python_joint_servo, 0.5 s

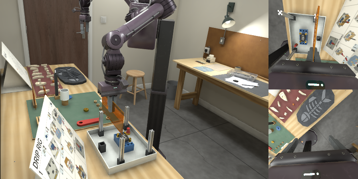R joints 134 31 -128 97 -73 35 149, 504 -182 393, 0 0 -100, 0 -100 0, 110. L joints 55 128 -93 93 -58 19 6, 99 676 219, 0 0 -100, 81 59 0, 3. Torso joints 893. Base. Camera -58 1468 655, 8 -92 -39, -99 -12 8
right.servo_j([2.344, 0.532, -2.239, 1.697, -1.272, 0.614, 2.605])
right.gripper.move(0.110)
left.servo_j([0.966, 2.228, -1.615, 1.625, -1.007, 0.328, 0.111])
left.gripper.move(0.003)
torso.move(0.893)
base.move(0.000, 0.000, 0.000)

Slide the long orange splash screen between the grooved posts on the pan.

right.servo_j([2.344, 0.533, -2.239, 1.698, -1.272, 0.614, 2.606])
left.servo_j([0.971, 2.221, -1.634, 1.624, -0.991, 0.319, 0.115])
left.gripper.move(0.000)
